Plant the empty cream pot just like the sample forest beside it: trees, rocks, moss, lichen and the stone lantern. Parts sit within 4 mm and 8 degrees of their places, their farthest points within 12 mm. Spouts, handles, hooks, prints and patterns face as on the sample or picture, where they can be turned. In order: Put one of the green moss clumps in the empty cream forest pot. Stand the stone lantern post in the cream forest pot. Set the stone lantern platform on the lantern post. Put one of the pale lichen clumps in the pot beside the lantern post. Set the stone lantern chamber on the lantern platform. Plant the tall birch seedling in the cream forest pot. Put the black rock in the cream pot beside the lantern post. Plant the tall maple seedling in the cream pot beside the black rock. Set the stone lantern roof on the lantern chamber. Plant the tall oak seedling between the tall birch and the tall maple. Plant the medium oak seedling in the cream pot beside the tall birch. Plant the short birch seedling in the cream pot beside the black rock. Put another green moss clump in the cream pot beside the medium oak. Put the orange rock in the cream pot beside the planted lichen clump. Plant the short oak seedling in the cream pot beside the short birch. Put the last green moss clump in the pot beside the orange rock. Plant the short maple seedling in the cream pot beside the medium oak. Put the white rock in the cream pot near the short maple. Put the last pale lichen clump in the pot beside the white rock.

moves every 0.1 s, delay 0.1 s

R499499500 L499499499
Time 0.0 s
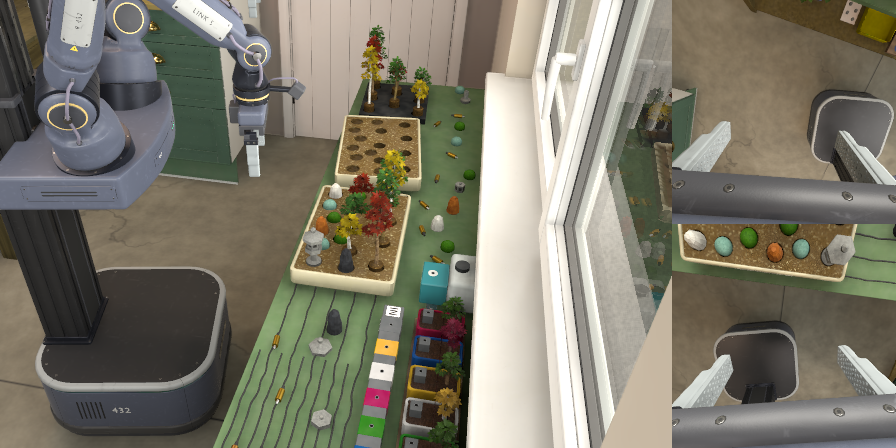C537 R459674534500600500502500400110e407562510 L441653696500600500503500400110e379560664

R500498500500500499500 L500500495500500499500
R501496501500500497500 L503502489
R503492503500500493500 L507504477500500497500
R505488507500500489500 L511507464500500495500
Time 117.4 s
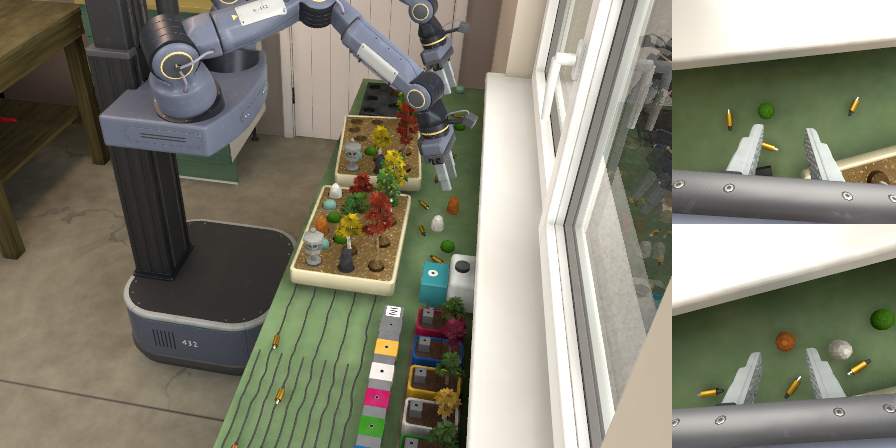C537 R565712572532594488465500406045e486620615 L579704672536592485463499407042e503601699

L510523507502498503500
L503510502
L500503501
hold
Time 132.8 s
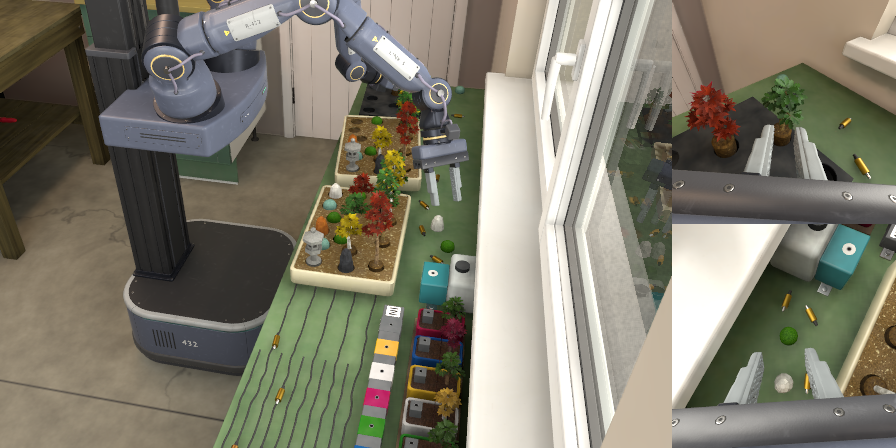C537 R559710542517587454406500466043e488610580 L551709702574544551556500417021e500607652

R499512495
hold
hold
hold
hold
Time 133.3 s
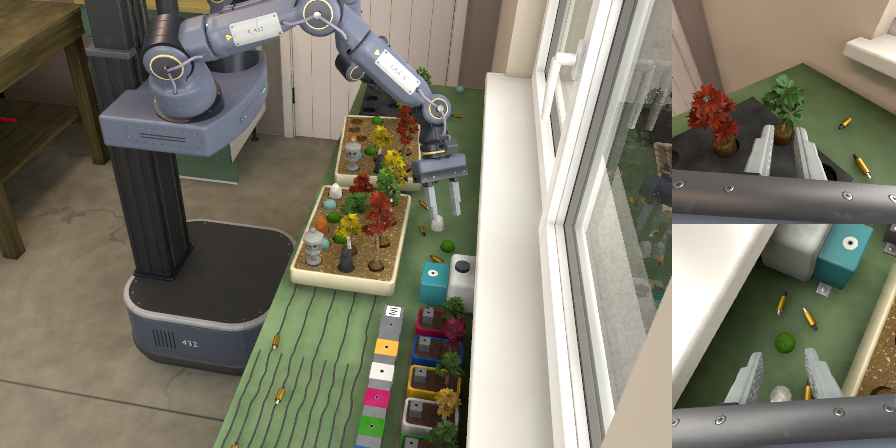C537 R559714541517586453406500467043e489613580 L551709702574544551556500417021e500607652

hold
L499499501
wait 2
L500500501
hold
L500501501
L502506502499500499500
L506513505498500498500
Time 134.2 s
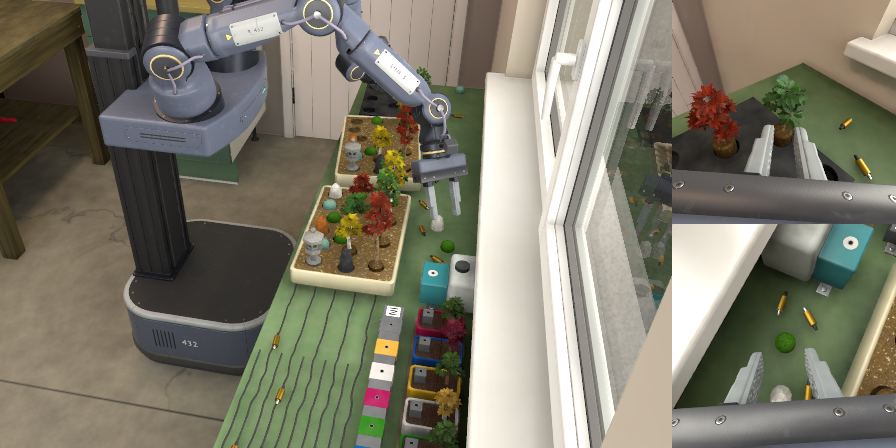C537 R559714541517586453406500467043e489613580 L551709703574544551556500417021e501609653

R499499501 L511520509497500498500
L514523511496500498497
L515517511497500498500
L514509510
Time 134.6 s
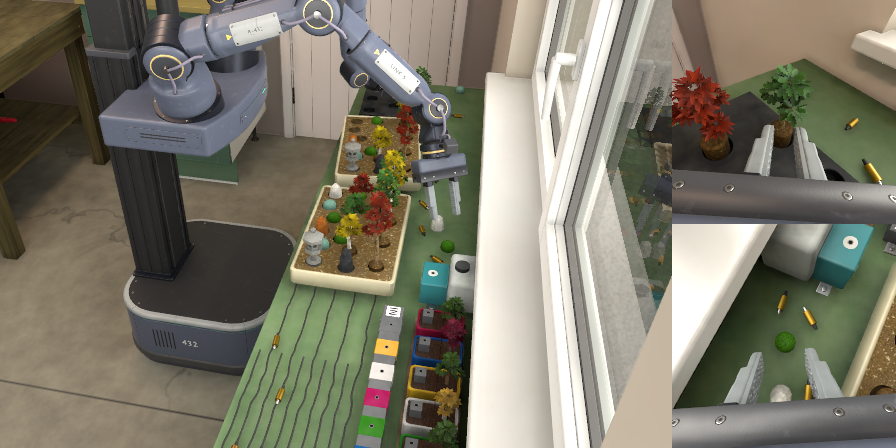C537 R559714541517586453406500467043e489612580 L556718706575544549557495418021e506617658

L512502509
L510501508500500500497
hold
L502499501499500500497
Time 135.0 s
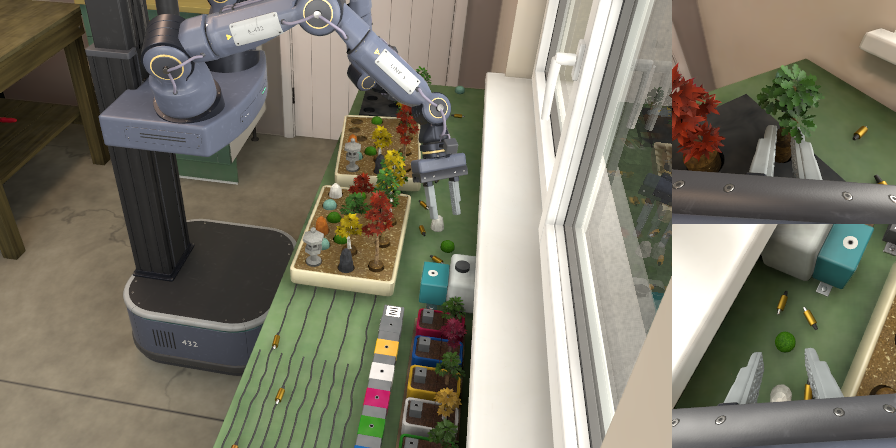C537 R559714541517586453406500467043e489612580 L561719710576543549556494418015e507619660

hold
L499499500500500500497
hold
L499499500500500500497
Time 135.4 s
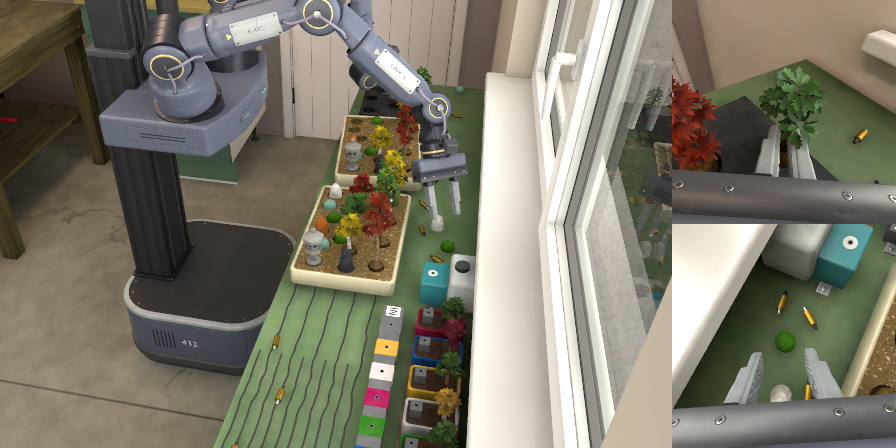C537 R559714541517586453406500467043e489612580 L561719710576544548557493418008e507618661

hold
hold
hold
L499492500
L499483499500501500500
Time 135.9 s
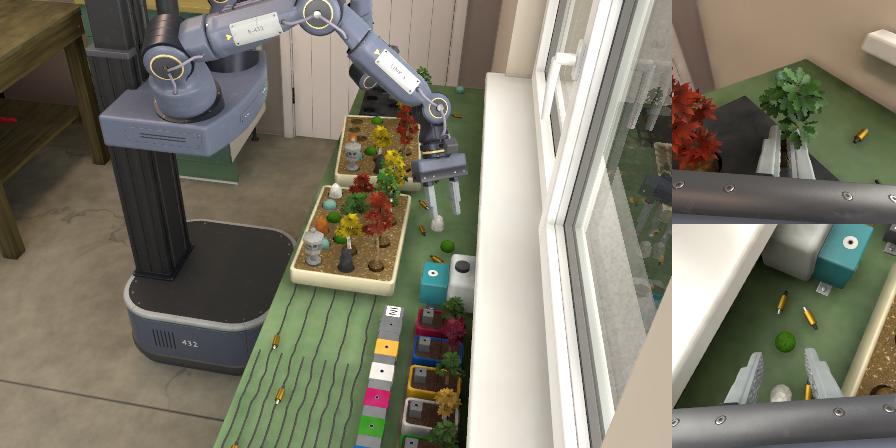C537 R559714541517586453406500467043e489612580 L561719710576544548557493418006e507618661

L500470496500506499500
L499461491500511500500
L495455485500516500500
L490454480500519500500
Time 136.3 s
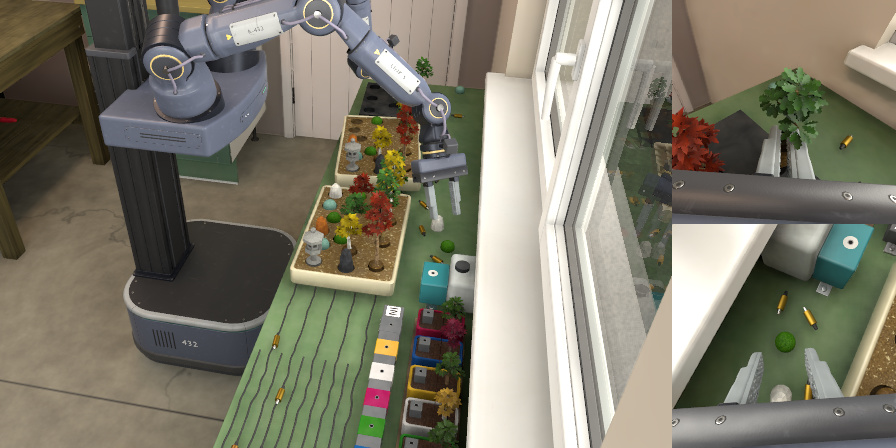C537 R559714541517586453406500467043e489612580 L561706707580544540548493412006e503603664

L484460478500520499500
L479466477500520499500
L474473473500521500500e485474511
L470479470500521500500
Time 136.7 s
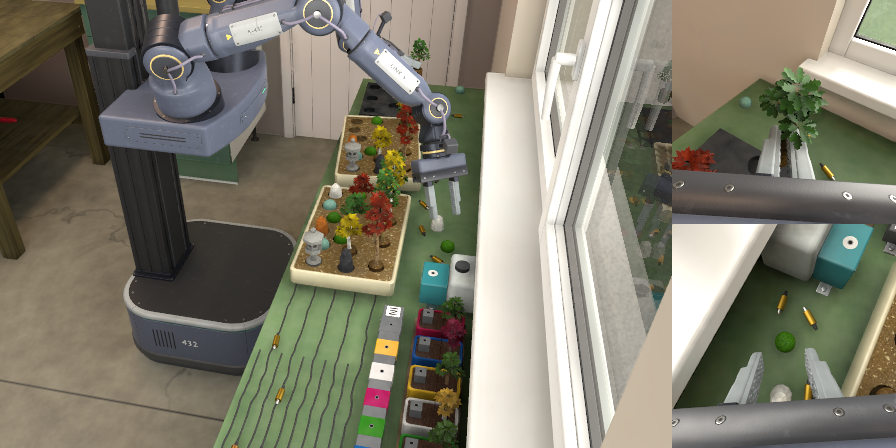C537 R559714541517586453406500467043e489612580 L554691698588544516521493403006e495588670

L468488469500521500500
L468495467500520499500
L468502465500521499500
L468508462500521500500e509514493
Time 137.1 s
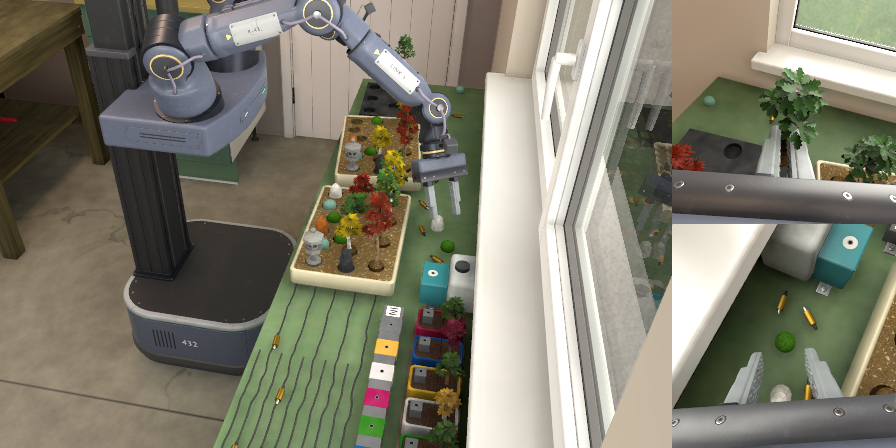C537 R559714541517586453406500467043e489613580 L542687685589544490493493401006e494586672

L470513460500521500500
L472516457500521500500
L474519456500521500500
L475522454500521500500e511531479
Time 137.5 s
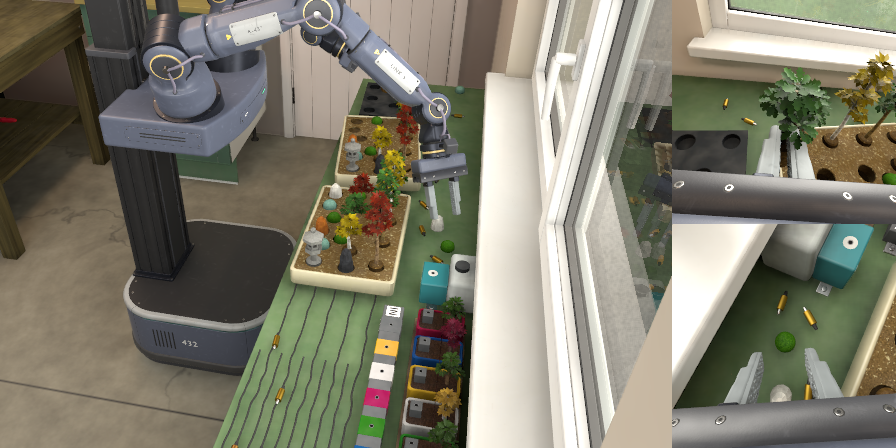C537 R559714541517586453406500467043e489612580 L530692668583544465464493407006e499594667

L478526453500520500500e509533473
L481527454500519500500
L489522465500514500500
L496514477500509499500
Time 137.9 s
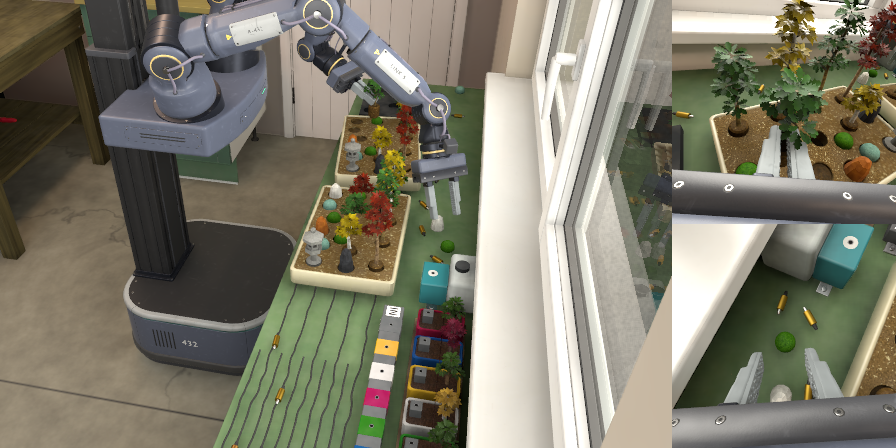C537 R559714541517586453406500467043e489612580 L523703649570544444440493420006e502606657

L499507489500505500500
R499499500
hold
hold
